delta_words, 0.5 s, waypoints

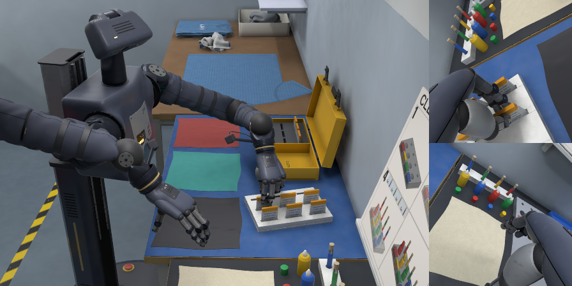R -88 735 924, 0 100 0, 97 0 -25, 96, tips 15 -12 123, 21 106 124, 4 106 125, -13 107 122, -28 104 102. L 139 882 1263, 0 100 0, -24 0 97, 2, tips 15 -37 124, 24 -54 126, 7 -54 126, -10 -40 60, -21 -39 54. Base. Camera 946, -1 48 88, 100 1 0

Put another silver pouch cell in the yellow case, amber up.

R right 0 L up 70 away 4 tipaway 0 close 2t502488496i499506498m499505497r500499498l500499497 B500500500
